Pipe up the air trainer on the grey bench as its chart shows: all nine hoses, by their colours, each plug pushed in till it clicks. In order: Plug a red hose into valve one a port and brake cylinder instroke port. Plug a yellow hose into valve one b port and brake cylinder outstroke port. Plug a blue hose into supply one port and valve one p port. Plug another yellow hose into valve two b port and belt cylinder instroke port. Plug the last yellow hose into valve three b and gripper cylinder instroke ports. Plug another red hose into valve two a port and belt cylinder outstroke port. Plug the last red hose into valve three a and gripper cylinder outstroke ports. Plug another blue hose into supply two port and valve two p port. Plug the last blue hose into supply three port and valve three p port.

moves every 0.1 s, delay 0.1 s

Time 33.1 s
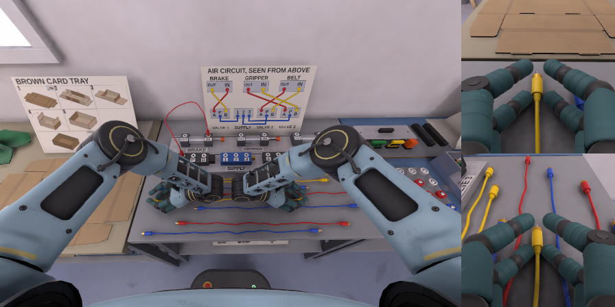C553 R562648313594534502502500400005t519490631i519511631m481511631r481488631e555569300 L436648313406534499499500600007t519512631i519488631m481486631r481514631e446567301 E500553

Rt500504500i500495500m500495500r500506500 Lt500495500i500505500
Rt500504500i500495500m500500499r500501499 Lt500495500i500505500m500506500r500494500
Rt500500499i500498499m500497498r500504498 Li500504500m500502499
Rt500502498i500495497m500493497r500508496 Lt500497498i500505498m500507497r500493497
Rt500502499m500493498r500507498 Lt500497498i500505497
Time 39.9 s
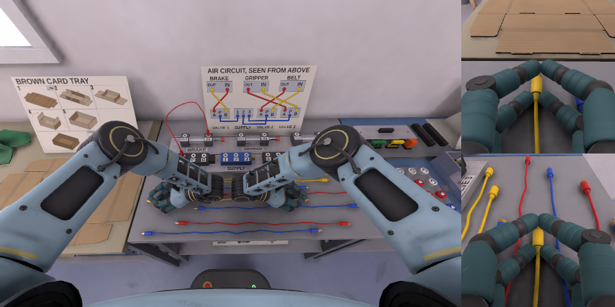C553 R562648313594534502502500400000t519494630i519507630m481509631r481490631e555569300 L436648313406534499499500600000t519509630i519495629m481488630r481508630e446567301 E500553

hold
hold
Lt500499500i500501500m500504499r500498500
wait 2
Lt500499499i500502499m500505498r500498499
hold
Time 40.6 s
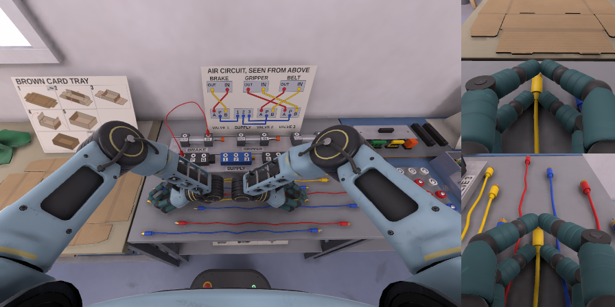C553 R562648313594534502502500400000t519494630i519507630m481509631r481490631e555569300 L436648313406534499499500600000t519509630i519495630m481488631r481508630e446567301 E500553

hold
hold
Li500501500m500504499
hold
hold
Lt500499500i500502499m500505498
Lr500497499
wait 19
R500491500 L499493500
R499480499501501502500 L499482500501500498500
R498461499504501509500 L501461500503499491500i500502499m500505498
R496444497507501517500 L504443498505499483500
R493434497509503526500 L508433498506497474500m500505499
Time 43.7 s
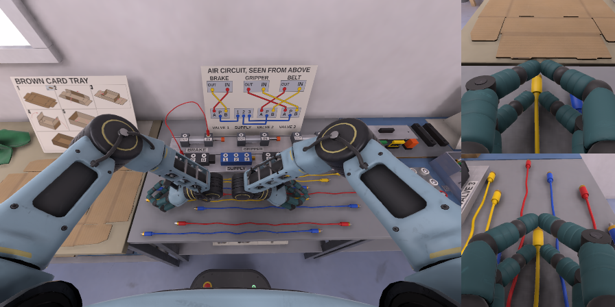C553 R562643312593537502501501400000t519494630i519507630m481509631r481490631e558564301 L436644312407537499499499600000t519509630i519495629m481489630r481508630e443562302 E500553

R489431497509507532500e559430493 L511431498505494468500
R486436498508511535500r500507497e560440484 L512436499504490465500
R482442499507516535500 L511442500503486464500t500498499
R478449500507520533500 L509449501502482465500m500505498
R474455500506524531500 L506455501502479467500
